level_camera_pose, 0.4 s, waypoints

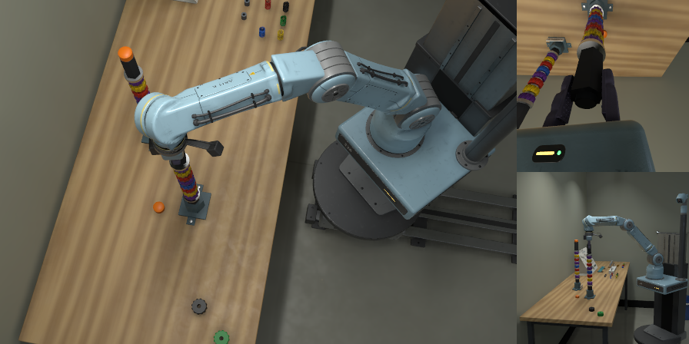R -166 1085 426, -1 100 -1, 7 -1 -100, 35. Base. Camera 2211, 1 94 34, 100 -1 0
R458771357499600499507499400035 B500500500

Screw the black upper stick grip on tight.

R456771357500600499447499415024
